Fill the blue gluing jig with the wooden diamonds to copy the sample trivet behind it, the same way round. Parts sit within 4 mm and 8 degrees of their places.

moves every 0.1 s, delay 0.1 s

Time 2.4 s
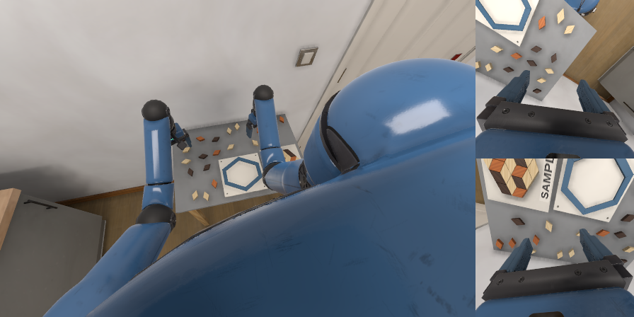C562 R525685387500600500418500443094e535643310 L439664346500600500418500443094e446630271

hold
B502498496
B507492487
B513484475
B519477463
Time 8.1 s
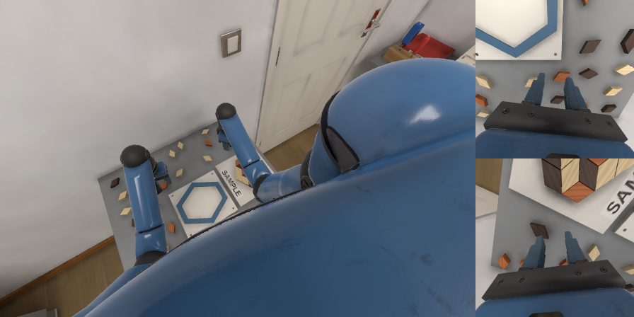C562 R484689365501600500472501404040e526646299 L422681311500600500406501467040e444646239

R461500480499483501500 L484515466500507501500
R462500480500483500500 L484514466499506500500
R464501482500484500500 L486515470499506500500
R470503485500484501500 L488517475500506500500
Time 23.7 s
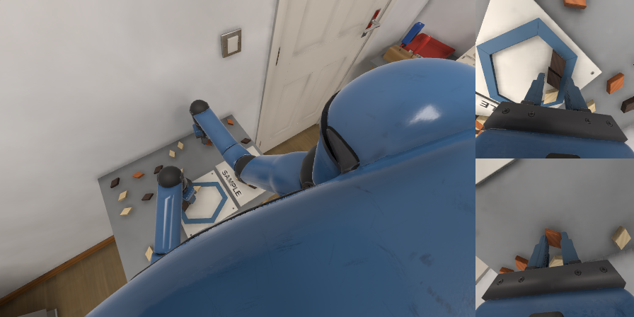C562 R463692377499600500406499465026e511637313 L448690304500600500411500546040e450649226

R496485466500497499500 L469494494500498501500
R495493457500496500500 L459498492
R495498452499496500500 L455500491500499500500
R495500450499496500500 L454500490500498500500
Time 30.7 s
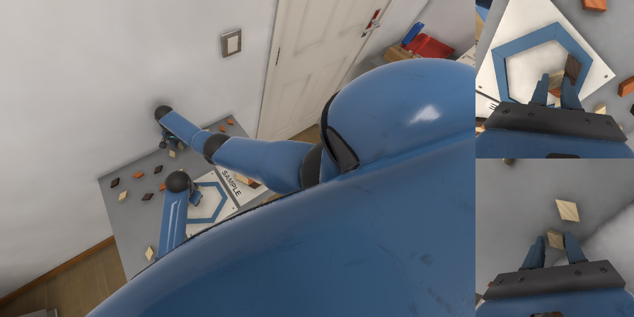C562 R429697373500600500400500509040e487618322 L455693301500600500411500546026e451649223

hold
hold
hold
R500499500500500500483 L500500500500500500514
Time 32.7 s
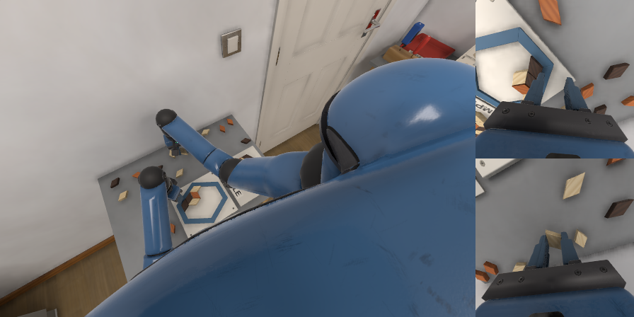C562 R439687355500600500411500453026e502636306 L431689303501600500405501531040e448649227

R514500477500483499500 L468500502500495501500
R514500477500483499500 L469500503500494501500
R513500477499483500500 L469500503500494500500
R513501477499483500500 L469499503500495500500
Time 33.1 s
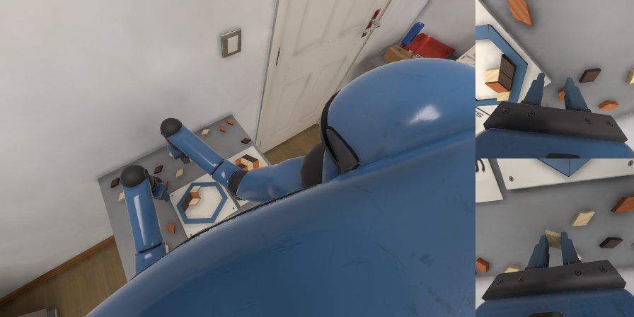C562 R445687346500600500425500434026e509642298 L418689304500600500403500523040e444648232

R514501478500483500500 L469500503500495501500
R514500478500482500500 L468499503500495501500
R514499477500482500500 L468499502500495500500
R513500477500483499500 L469499503500495500500
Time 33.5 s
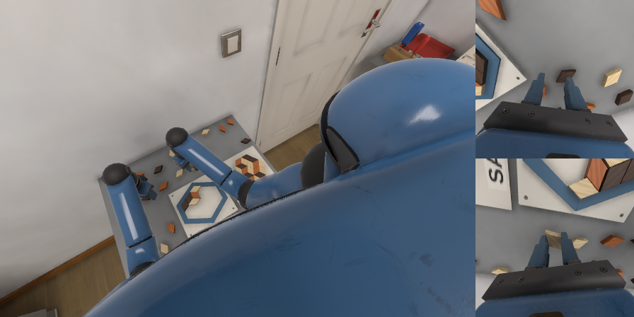C562 R451687336500600500445500416026e517646291 L404689306500600500401500516040e439646236

R513500477500483499500 L469500503500494501500
R514500477499483500500 L468500503500494501500
R514500478499483500500 L468499503500495500500
R514500478500483500500 L469499503500495500500
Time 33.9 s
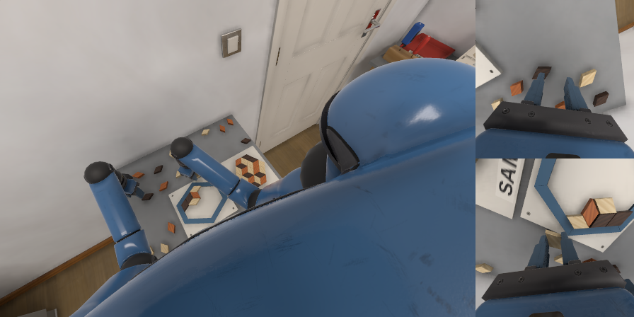C562 R457687326500600500469500405026e524648285 L390689307500600500400500507040e432643242

R514500477500483500500 L469500503500495501500
R512501479500483500500 L472501502500495501500
R510503483500483500500 L477503502500495500500
R507503489500486500500 L484504502500496500500
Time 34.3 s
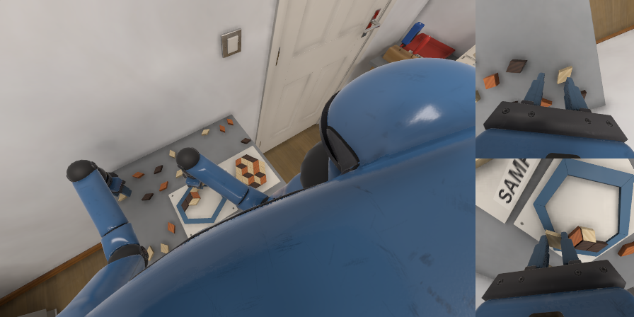C562 R463688316500600500499500400026e532649280 L376690308500600500400500499040e425640246

R503501495
L499500500
hold
hold
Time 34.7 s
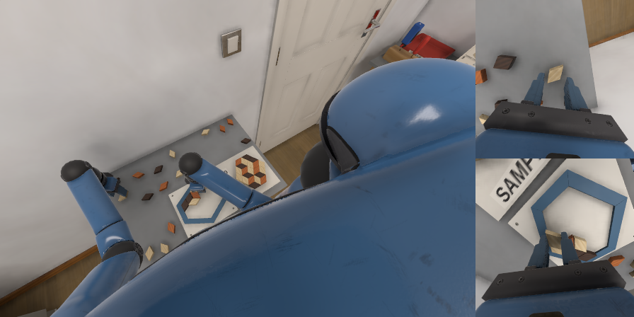C562 R464688315500600500504500400026e533649279 L374691308500600500400500497040e424640247

R500503500 L500504499
R500506500 L500509499500501500500
R500508500 L500510499
R500509500 L500509500
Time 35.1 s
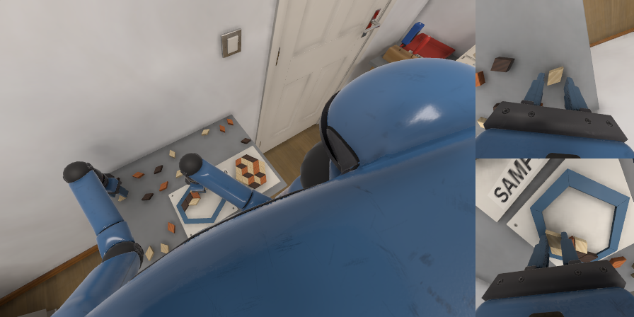C562 R464691315500600500504500400026e533649279 L374694308500600500400500498040e425640246

R500507500 L500508500
R500505500 L501506500
R499502500 L500505500
R498501501 L500504500
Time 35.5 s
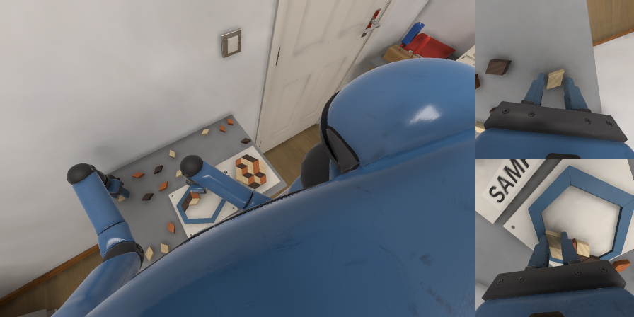C562 R463693315500600500504500400026e533649279 L374697308500600500400500498040e425640246

hold
hold
hold
R500499500500500500514 L500500500500500500483
hold
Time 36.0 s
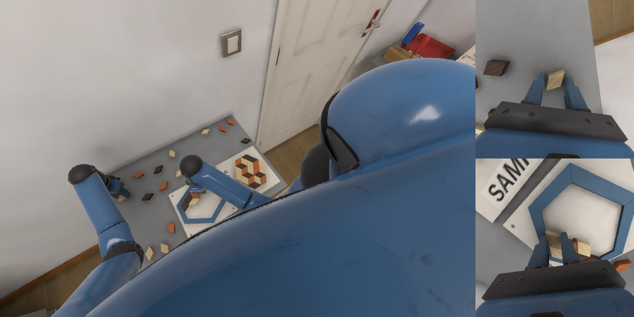C562 R463693315500600500504500400026e533649279 L374697308500600500400500498040e425640246

hold
hold
hold
hold
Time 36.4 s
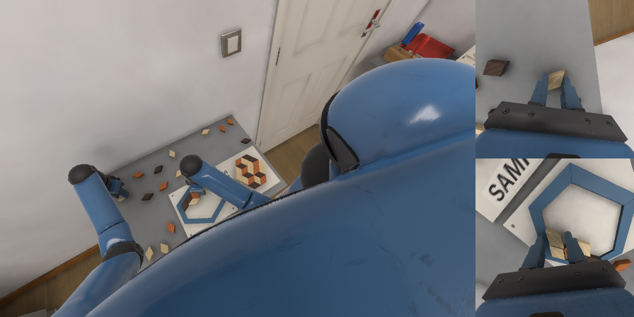C562 R463693315500600500504500400040e533649279 L374697308500600500400500498026e425640246

R500496500500501500500 L501492500500501501500
R501490501500503500500 L502478499500503501496
R503488512500505500500 L511474497500505500500
R506492528500506500500 L526481495500507499500
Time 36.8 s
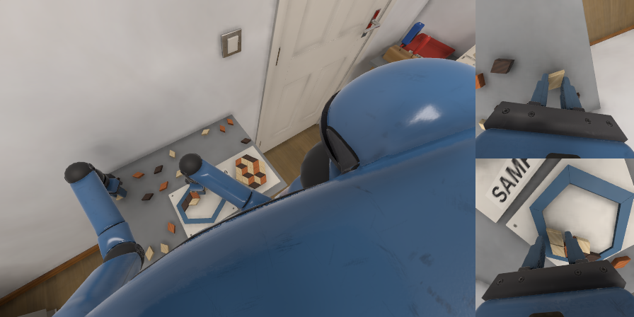C562 R464690318500600500500500400040e532649280 L376690308499600500400499502026e426641245

R509497540499507500500 L538490493500508500500
R510499548500507500500 L544496492500508500500
R510499551501507499500 L547500491499507499500
R511500552501508499500 L547501491499507499500
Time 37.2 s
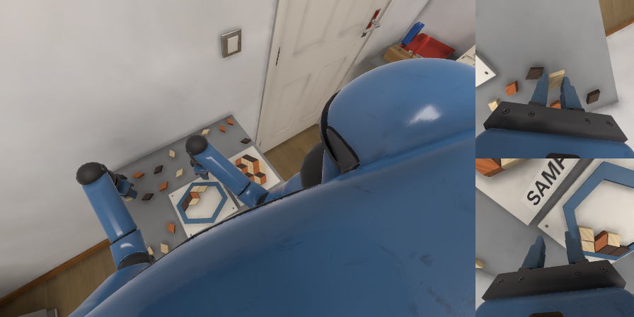C562 R467689337500600500489500401040e526648287 L394687304499600500401499514026e436645238

R511500552500508500500 L547501491500508499500
R511499552500507500500 L547501490500508499500
R511499552501507500500 L547500491500507500500
R511500552501507500500 L547500491500507500500
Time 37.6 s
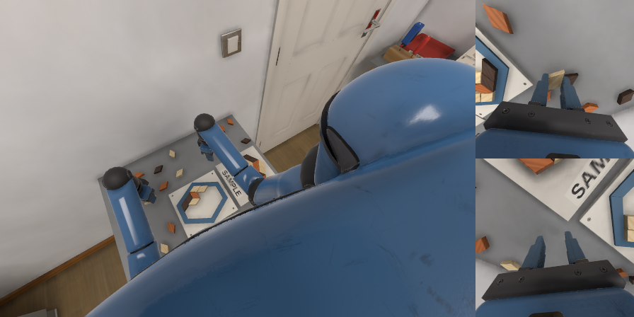C562 R472689361500600499478499403040e521645299 L415687301499600500403499525026e445648229

R511500552501507500500 L548500491500508499500
R510499552501507500500 L547501491500508499500
R510499551501508500500 L547501491500507499500
R511499552501508500500 L547500491500507499500
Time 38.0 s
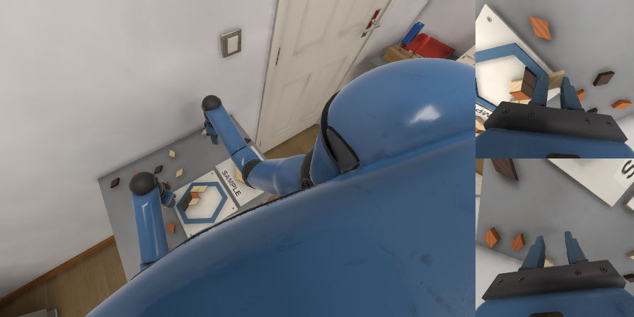C562 R477689383500600499467499406040e517638315 L436687297499600500407499536026e450649220

R510501547501507499500 L543501492500508499500
R508504539501507499500 L535502493500508499500
R505504525501506500500 L523503495500505499500
R501501511 L510501498500502500500
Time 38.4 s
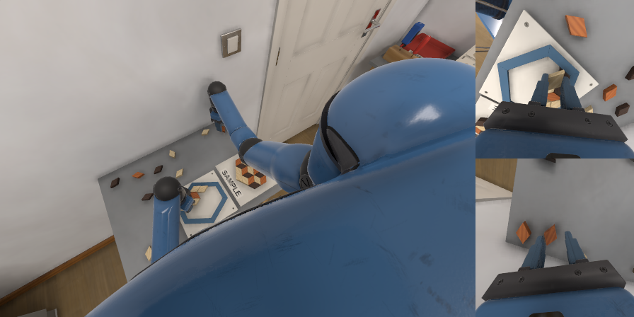C562 R481691400500600499457500410040e514629328 L452688294500600500411500546026e451650216

hold
L500500500
R500500499
R500503499 L500501500
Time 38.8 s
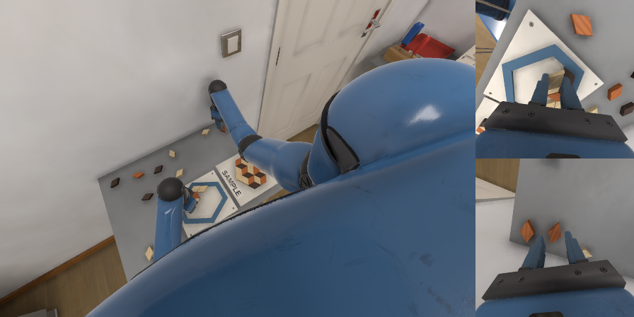C562 R480690401500600500457500410040e514629329 L452688294500600500411499546026e451650216

R499507500 L500504500
R499509500 L500507500
R499509500 L500509500
R500508499 L500509500
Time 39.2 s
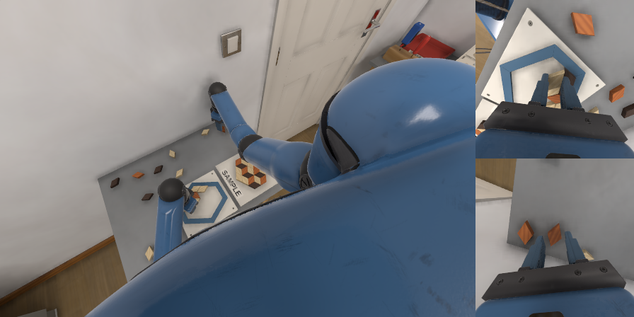C562 R480694401500600500457500410040e514629329 L452691294499600500411499546026e451650216

R500507499 L500506499
R500506500 L499503500
R500505500 L498502501
R500503500
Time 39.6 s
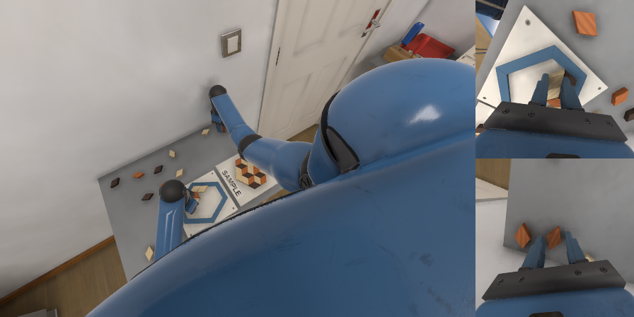C562 R480697401500600500457500410040e514629329 L451693294500600500411499546026e451650215

L499500501
hold
hold
R500499500500500500483 L500500500500500500514
hold
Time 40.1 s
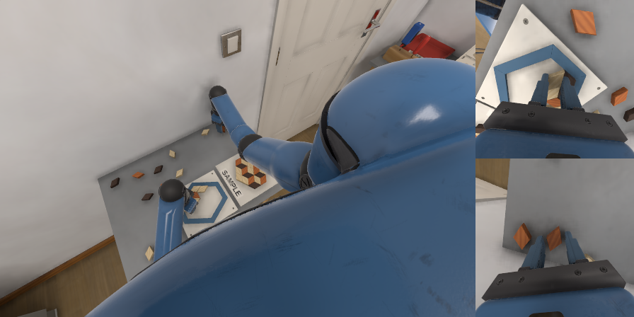C562 R480697401500600500457500410040e514629329 L451693294500600500411500546026e451650216

R500500500
hold
hold
hold
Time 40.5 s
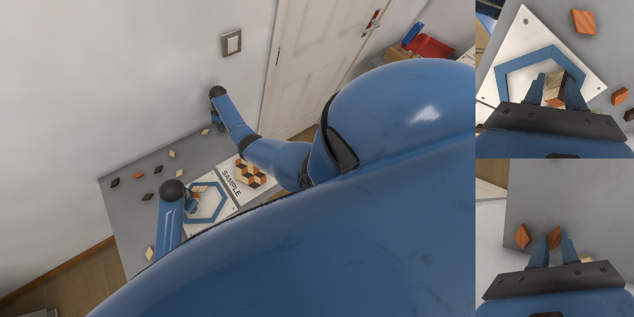C562 R480697401500600500457500410027e514629329 L451693294500600500411500546040e451650216

R500497499 L500498500
R500486498500498500496 L499492500500498500500
R499475495500496500500 L495487501500496500500
R497476482500495500500 L482490506500494500500
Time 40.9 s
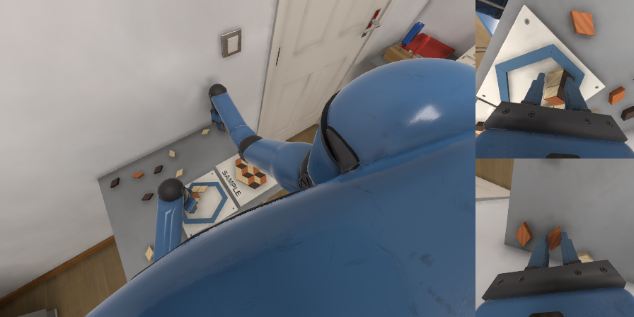C562 R480692400500600500460500409026e514630327 L450690294500600500410500543040e451650216

R494485466499494500500 L468495511500492500500
R491494456499493500500 L458498513500492500500
R490498452500493500500 L453499514500492500500
R491500450500494500500 L451500516500492500500
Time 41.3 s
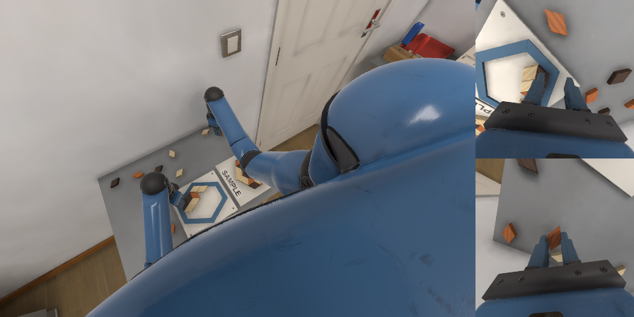C562 R477687382500600501469501405026e517639313 L433689300500600500405500532040e449649224

R491501450499494500500 L451500516500492500500
R490501450499493500500 L452499516500492501500
R490501449499493500500 L452499516500492501500
R491501449499494500500 L452500516500492501500
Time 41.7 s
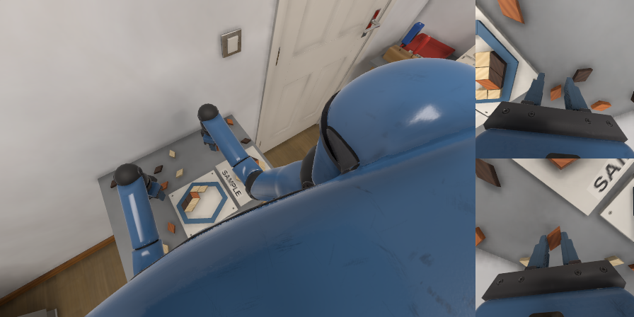C562 R473687360500600500478500402026e521645298 L412689307501600500402501520040e442647235

R491501450499494500500 L451500516500492501500
R491500450499493500500 L451499516500492501500
R491500450499493500500 L452499516500492500500
R490501451500493500500 L452499516501492500500
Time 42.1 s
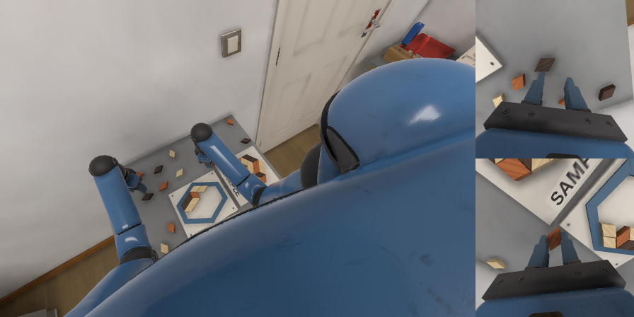C562 R469687338500600500488500401026e527648287 L390689314501600499400501508040e431641247

R490501451500493500500 L452499516501492501500
R491500450499494500500 L452500516500492501500
R491500451499494500500 L453500516500492501500
R492502459499493500500 L460502513500492501500
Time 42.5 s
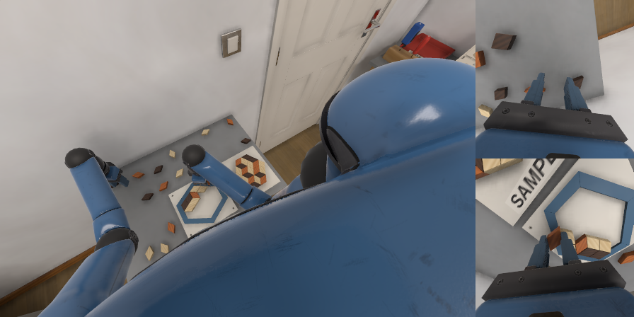C562 R465687314500600501500501400026e533649280 L366689321501600500400500494040e417632257

R494504469499494500500 L470504510501493501500
R497503482499496500500 L484503506501496501500
L495500503
hold
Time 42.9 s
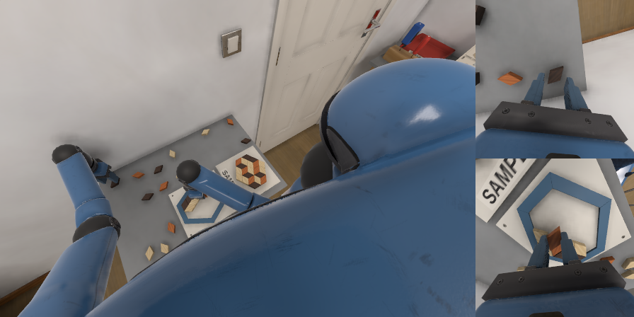C562 R464688308501600500505500400026e535650278 L360691323500600500401500489040e411626262

L501500500500500500500
hold
hold
R499502500 L499504500500501500500
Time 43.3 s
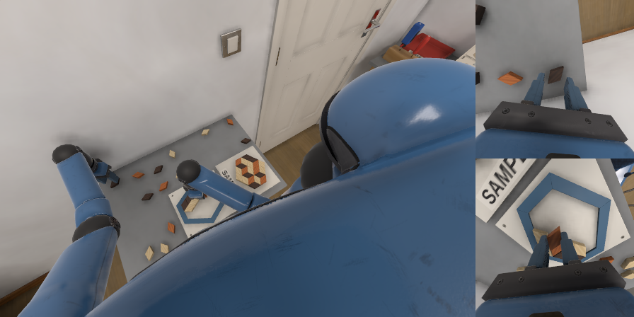C562 R463688308500600500505500400026e535650278 L360691323500600500401500489040e411626262

R500505500 L499508500500502500500
R500508500 L499509501
R500509500 L500509500
R500508500 L500508500
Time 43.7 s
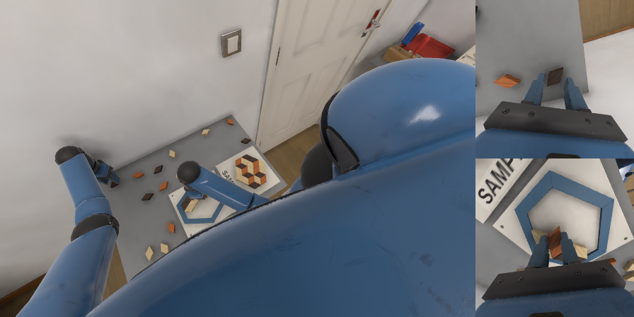C562 R463692308501600500505500400026e535650278 L360695323500600500400500491040e411625262

R500505500 L500507500
R499502500 L500505500
R498501501 L501504499
R498500501 L500502500
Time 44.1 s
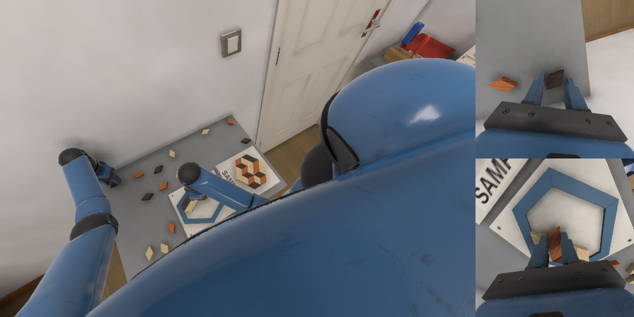C562 R463693308500600500505500400026e535650278 L360697323500600500400500491040e410624263

hold
hold
hold
R500500500500500501514 L501500500500500500483
hold
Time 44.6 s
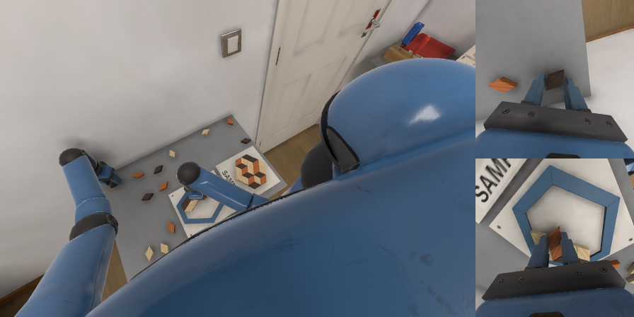C562 R463693308500600500505500400026e535650278 L360697323500600500400500491040e410624263

L500499499
hold
L500500500
hold
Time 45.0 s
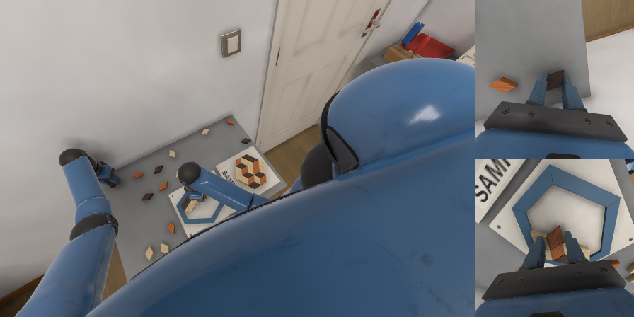C562 R462693308500600500505500400040e535650278 L360697323500600500400500491027e410624263

R500496500500501500500 L501492500
R501489502500502500500 L502479500500498500496
R503487511500503500500 L512475499500496500500
R507492526500504500500 L528481497500495500500
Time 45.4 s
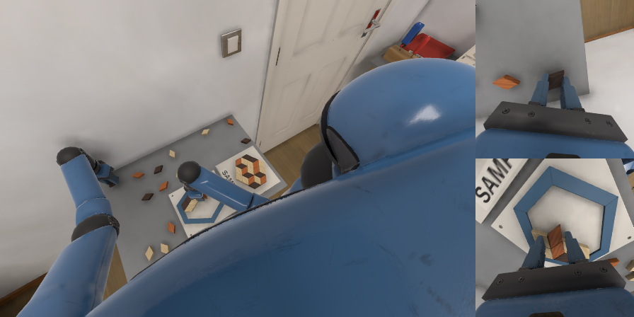C562 R463690309500600500502500400040e534649278 L361691323500600500401500489026e413627261

R511497539500504500500 L542490495500494500500
R514499546500504499500 L549496495499494500500
R515499549501504499500 L553499494499494499500
R514500550501504500500 L553500494500494499500
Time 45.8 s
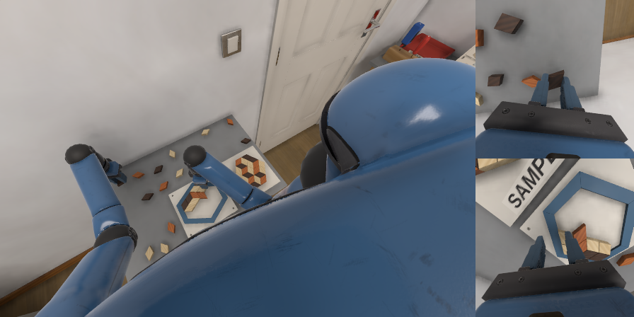C562 R467689327500600499496499400040e530649283 L379687321499600500402499480026e425637254

R514500550501504500500 L553501494500494499500
R514500550501505500500 L553501494499495499500
R514500550501505500500 L553501494500495500500
R514499550500504500500 L553500494500494500500
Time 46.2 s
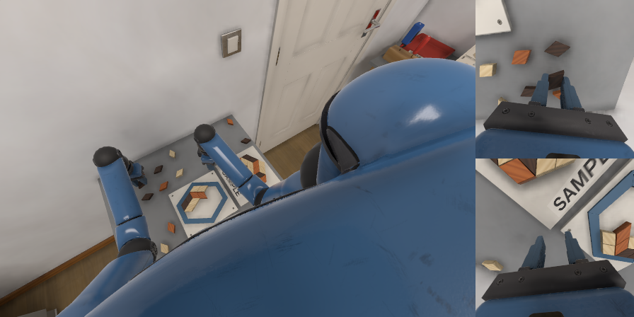C562 R474689352500600500488500401040e525647292 L406687319499600500404499471026e437643246

R514499549500504499500 L552500494500494499500
R514500550501504499500 L552500494500494499500
R514500550501504500500 L552501494500494499500
R514499549501504500500 L552500494499494499500
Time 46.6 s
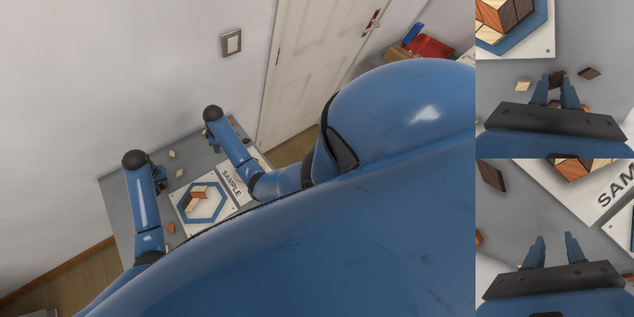C562 R480689371500600499483499401040e521643306 L426687316499600500407500463026e445646239

R514499549501504500500 L552500494499495499500
R514499550501504500500 L553500495500495500500
R514499549501505500500 L552500495500494500500
R513499549501505500500 L552500495500494499500
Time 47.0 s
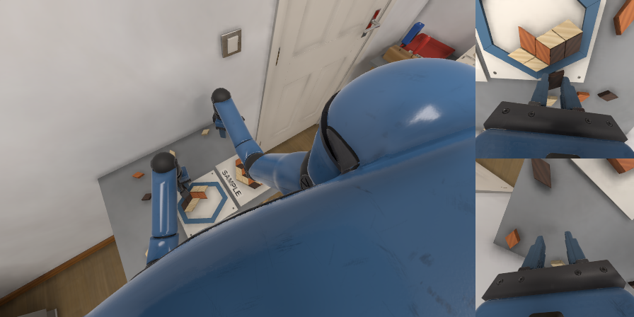C562 R486689393500600499477499403040e519634323 L449687314499600500411499455026e451647236

R512501544501504500500 L548501495500494499500
R511504535501504500500 L539503496500494499500
R508504522501503500500 L525503497500496499500
R503501508 L511501499
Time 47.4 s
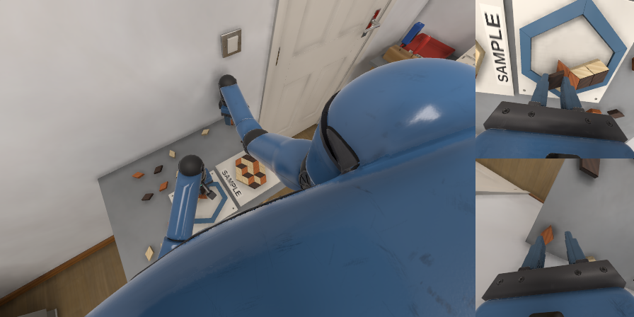C562 R491690410500600500471499404040e518624336 L468688312500600500415499447026e454647235

hold
hold
hold
R499505502 L500502500
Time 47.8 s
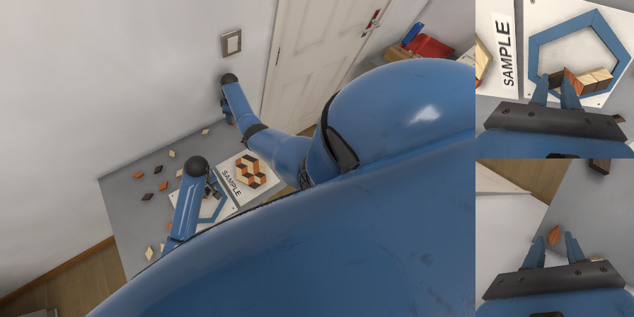C562 R492690411500600500470500405040e518624336 L469688312500600500415500447026e455647236

R497509503500499500500 L500505500
R498509502 L500508499
R499509500 L499509499
R500508499 L500508499
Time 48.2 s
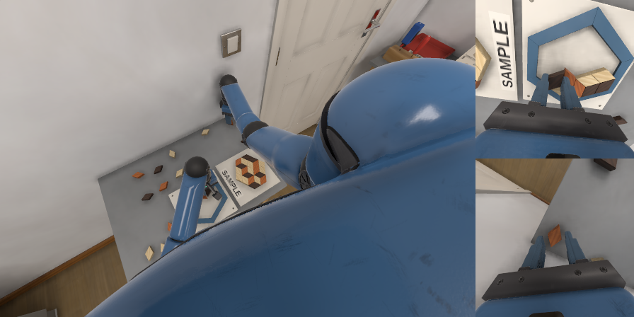C562 R491694412500600500471500404040e517622337 L469691312500600500415500447026e454647235

R500506500 L500505500
R500505500 L499502501
R500504500 L497501501
hold
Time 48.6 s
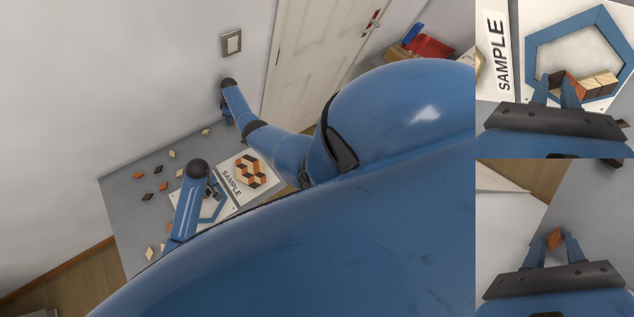C562 R491697412500600500471500404040e517622338 L469693312500600500415500447026e454647235

hold
hold
hold
R500500500500500500483 L500499500500499500514
hold
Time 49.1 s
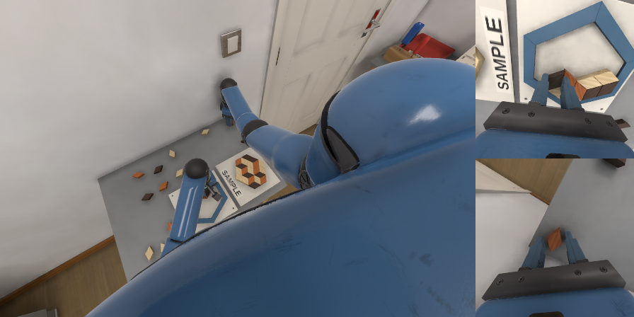C562 R491697412500600500471500404040e517622338 L468693312500600500416500446026e454647235

hold
L500500500
hold
hold
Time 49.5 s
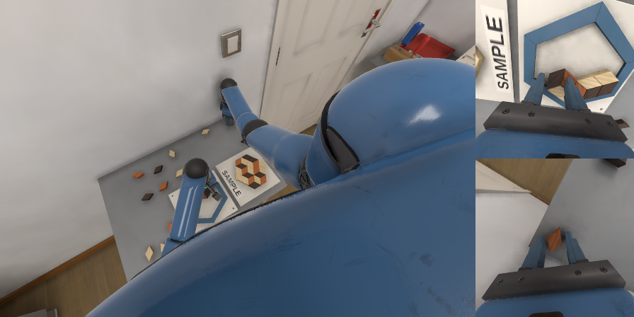C562 R491697412500600500471500404040e517621338 L468693312500600500416500446040e454647235

hold
hold
hold
hold
R500497499500499500496 L500499500
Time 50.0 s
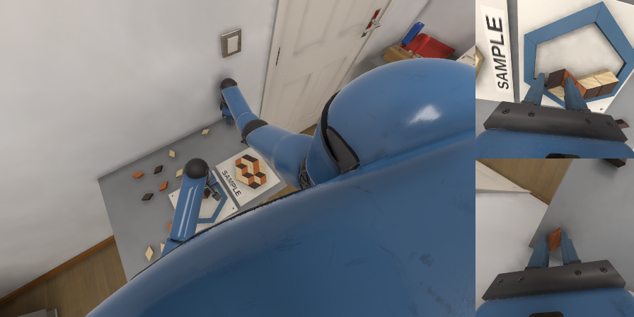C562 R491697412500600500471500404027e517621338 L468693312500600500416500446040e454647235

R501486497 L499493500500498500500
R500475493499498500500 L496487501500495500500
R497477480499496500500 L483489504500493500500
R493485466500495500500 L470495507500491500500
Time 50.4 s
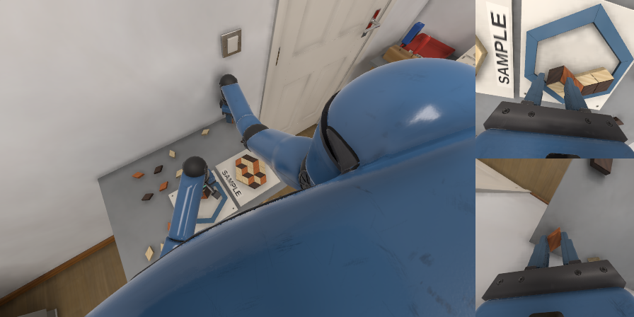C562 R490689408499600500475500403026e518627333 L465689313500600500420500441040e454647236

R491494455500495499500 L461498509500490500500
R491498450499496499500 L456499511500491500500
R491500448499496500500 L455500511500491501500
R491501448499495500500 L456500511500491501500
